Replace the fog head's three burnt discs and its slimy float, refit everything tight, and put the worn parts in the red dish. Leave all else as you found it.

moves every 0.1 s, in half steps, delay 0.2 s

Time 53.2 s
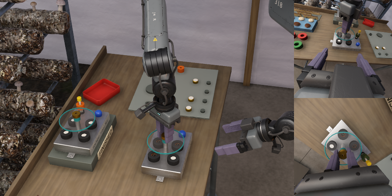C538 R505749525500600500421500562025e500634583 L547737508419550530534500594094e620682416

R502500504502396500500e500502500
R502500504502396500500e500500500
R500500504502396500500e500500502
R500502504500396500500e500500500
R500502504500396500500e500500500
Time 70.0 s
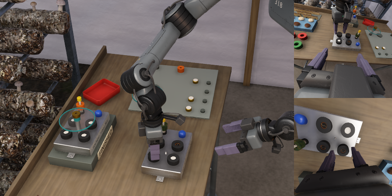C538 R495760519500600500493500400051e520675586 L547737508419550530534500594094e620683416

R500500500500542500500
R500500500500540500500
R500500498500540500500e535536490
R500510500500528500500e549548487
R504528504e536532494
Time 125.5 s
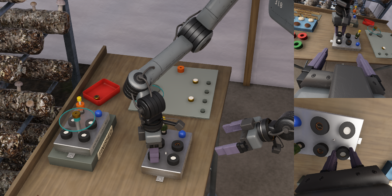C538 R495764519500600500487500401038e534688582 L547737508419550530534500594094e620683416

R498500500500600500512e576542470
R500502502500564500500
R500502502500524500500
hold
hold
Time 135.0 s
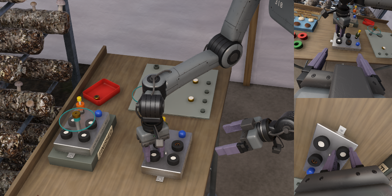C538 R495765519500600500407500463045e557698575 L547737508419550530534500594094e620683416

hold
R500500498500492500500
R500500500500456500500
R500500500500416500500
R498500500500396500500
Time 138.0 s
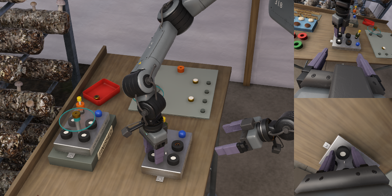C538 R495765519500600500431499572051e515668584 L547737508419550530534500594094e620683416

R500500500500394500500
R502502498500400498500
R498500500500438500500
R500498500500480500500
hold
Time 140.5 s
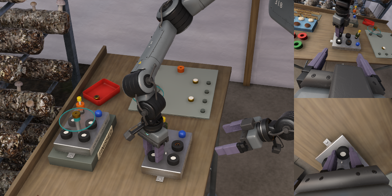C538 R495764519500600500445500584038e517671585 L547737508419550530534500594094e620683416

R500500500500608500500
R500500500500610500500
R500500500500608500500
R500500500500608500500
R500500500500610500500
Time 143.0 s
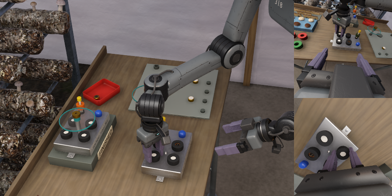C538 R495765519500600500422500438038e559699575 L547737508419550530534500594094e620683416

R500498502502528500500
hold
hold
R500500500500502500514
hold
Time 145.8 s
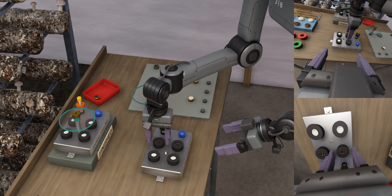C538 R499764535500600500402500518052e575703582 L547737508419550530534500594094e620683416

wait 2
R500500500500500500460
R500500500500500500460
R500500500500500500460
hold
R500500500500500500461
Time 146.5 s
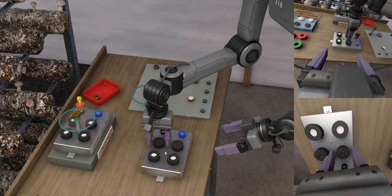C538 R499764535500600500402500518044e574703582 L547737508419550530534500594094e620683416

hold
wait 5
R500500500500454500500
R500500500500410500500
R500500500500394500500
R500500500500394500500
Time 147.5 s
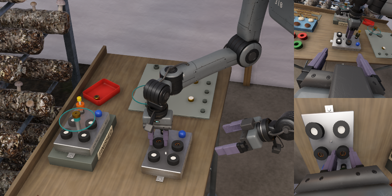C538 R499764535500600500400500495038e573703582 L547737508419550530534500594094e620683416

R502500500500394500500
R502500500500394500500
R502500500500392500500
R502500500500394500500
R502500502500394500500
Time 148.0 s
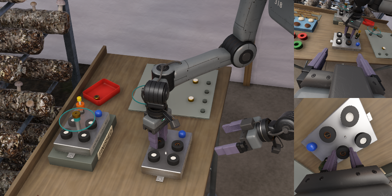C538 R499764535500600500452500412038e568702581 L547737508419550530534500594094e620683416

R502500502500394500500e486498499
R504500502500394500500e498500500
R502500502500394500500e500500500
R502502504500394500500e502502500
R502502504500394500500e504502498
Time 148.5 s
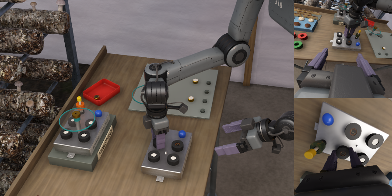C538 R499764535500600500549500413038e564701581 L547737508419550530534500594094e620683416

R502502504500394500500e504500500
R502502504502394500500e500498502
R502502506502394500500e500500500
R500502506502394500500e502500502
R500502506502394500500e502500504
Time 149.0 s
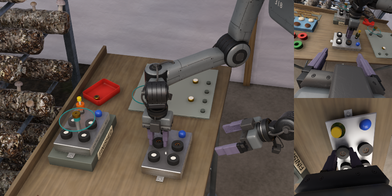C538 R499764535500600500600500497038e564701580 L547737508419550530534500594094e620683416

R500502506500394500500e498500504
R500502504500394500500e496500504
R498502504502396500500e498500504
R498502504502396502500e502502506
R498502504500394502500e502502506
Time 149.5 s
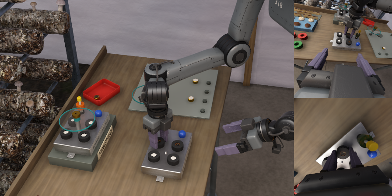C538 R499764535500600500555500583038e564701580 L547737508419550530534500594094e620683416

R498502504500394500500e496500506
R498502502500394500500e496498506
R498502502500394500500e498500506
R498502502500394500500e500502504
R498502502500394500500e492500504
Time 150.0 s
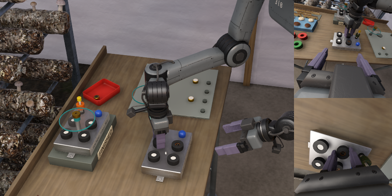C538 R499764535500600500458500591038e565701581 L547737508419550530534500594094e620683416

R498502500500394500500e484498505
R498502500500396500500e480496507
R500502500500402500512
R500502500500438500500
hold
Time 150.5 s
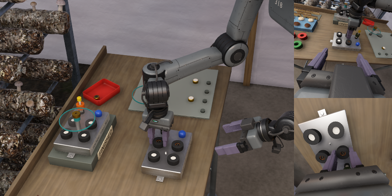C538 R499764535500600500401500514038e560700581 L547737508419550530534500594094e620683416

R500504500500498500500
hold
hold
R500498500500508500500
R500498500500546500500e527508490
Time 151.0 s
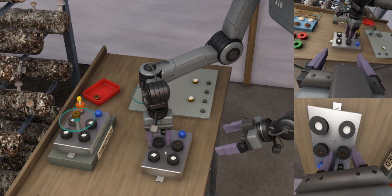C538 R499765535500600500400500495050e558700583 L547737508419550530534500594094e620683416

R500500498500586500500
R504502500500604500500
R500500500500608502500
R500500500500608502500
R500500500500606500500
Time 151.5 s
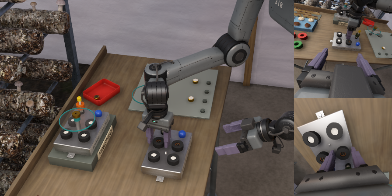C538 R499765535500600500417500556050e567702581 L547737508419550530534500594094e620683416

R500500500500606500500
R500500500500606500500
R500500500500606502500
R500500500500606502500
R500500502500606500500
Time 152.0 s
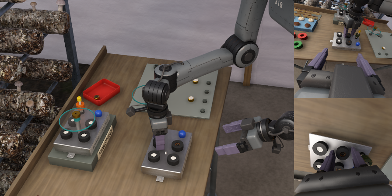C538 R499764535500600500505500600050e573703582 L547737508419550530534500594094e620683416

R500500500500606500500
R500500500500606500500
R500500500500606500500
R500500500500606500500
R500500500502606500500
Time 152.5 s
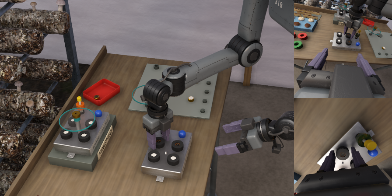C538 R499764535500600500588500548050e576703583 L547737508419550530534500594094e620683416

R500500500502606500500
R498500500500606500500
R500500500500606500500
R500500500500606500500
R500500500500606500500
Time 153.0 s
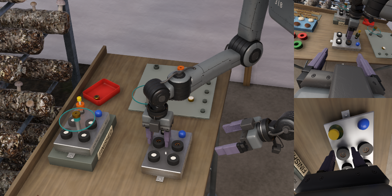C538 R499765535500600500587500450050e575703582 L547737508419550530534500594094e620683416

R500500498500606500500e485498485
R500500498500606500500
R500500500500606500500
R500500502502606500500
R500500500502606500500
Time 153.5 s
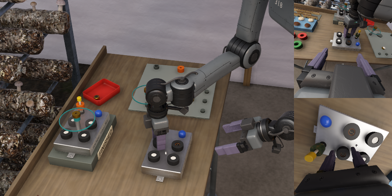C538 R499764535500600499504499400050e573702578 L547737508419550530534500594094e620683416

R498500500500606500500
R500500500500606500500
R500500500500606500500e493498490
R500500500500606500500e500500504
R502500504500606500500e500500506
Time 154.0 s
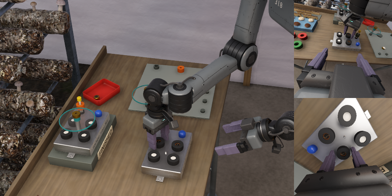C538 R499764535500600500417500445050e569701573 L547737508419550530534500594094e620683416

R500500500500600500500e498498498
R500500498500562500500
R500500498500522500500
R500500500
R500500500500500500460
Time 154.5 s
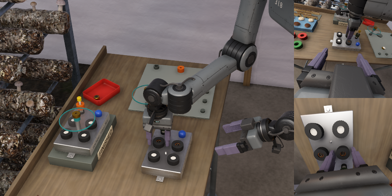C538 R499764535500600500402500519050e569701573 L547737508419550530534500594094e620683416

R500500500500498500460
R500500500500498500460
hold
R500500500500500500461
hold
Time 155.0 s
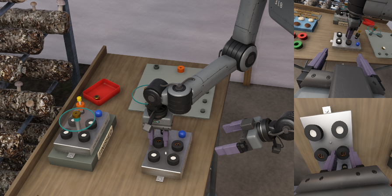C538 R499764535500600500402500519038e569701573 L547737508419550530534500594094e620683416

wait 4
R500500500500456500500
R500500500500410500500
R500500500500394500500
R500500500500392500500
R500500500500390500500
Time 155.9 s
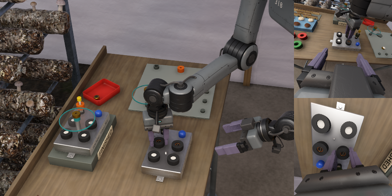C538 R499764535500600500405500467038e571702577 L547737508419550530534500594094e620683416

R502500500500392500500
R502500502500392500500
R502500502500392500500
R502500502500392500500
R502500502500392500500
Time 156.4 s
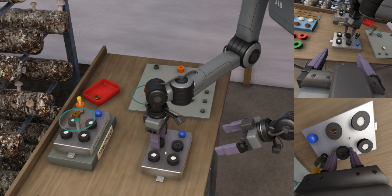C538 R499764535500600500479500402038e574703581 L547737508419550530534500594094e620683416

R502500502500392500500
R502500502500392500500
R502500504500392500500
R502500504500392500500
R502500504500392500500
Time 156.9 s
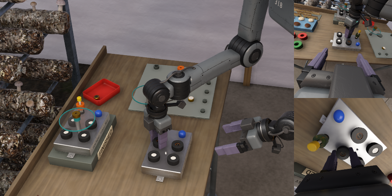C538 R499764535500600500572500430038e576703583 L547737508419550530534500594094e620683416

R502500504500392500500
R500502504502392500500
R500502504502392500500
R500502504500392500500
R500502504500392500500
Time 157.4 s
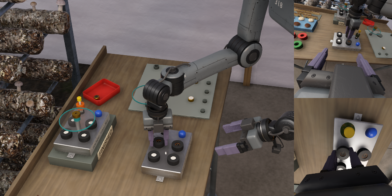C538 R499764535500600500597500525038e574703582 L547737508419550530534500594094e620683416

R500502504500392500500
R500502504500392500500
R498502504500392502500
R498502504500392502500
R498502502500392500500
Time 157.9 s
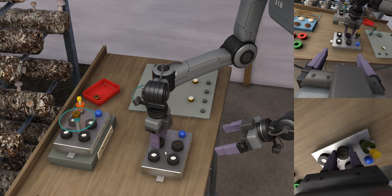C538 R499764535500600500530500596038e569702581 L547737508419550530534500594094e620683416

R498502502500392500500e476496503
R498502502500390500500e490498507
R498502502500390500500e496500506
R498502502500392500500e492500504
R500502502500392500500e484498505
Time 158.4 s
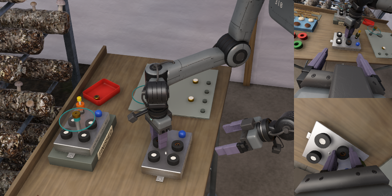C538 R499764535500600500434500575038e565701581 L547737508419550530534500594094e620683416

R500502500500392500500e474494507
R500502500500400500513
R500502500500438500500
hold
R500502500500496500500
